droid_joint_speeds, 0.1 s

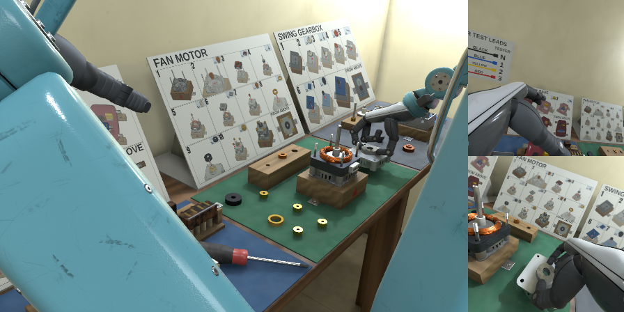R joints 16 63 -46 84 87 -19 4, 426 -379 43, 0 37 -93, 100 0 0, 20, tips 17 22 107, 17 70 108, 6 44 64. L joints -2 23 50 129 82 -86 33, 357 351 372, 32 -80 -50, -95 -30 -13, 96, tips 15 12 123, 21 -106 124, 4 -106 125. Torso joints 475. Base. Camera 6 528 484, 62 -65 -43, -72 -69 2

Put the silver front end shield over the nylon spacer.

[0.12, 0.57, 0.03, 0.82, -0.67, -0.19, 1.16, 0.95, 0.002, 0.018, -0.006, 0.005, -0.011, -0.013, 0.000, 0.000, 0.000, 0.00, 0.00, 0.01, 0.00, 0.00, 0.00, 0.00, 0.00, 0.000, 0.000, 0.000, 0.000, 0.000, 0.000, 0.000, 0.000, 0.000, 0.000, 0.000, 0.000, 0.00]
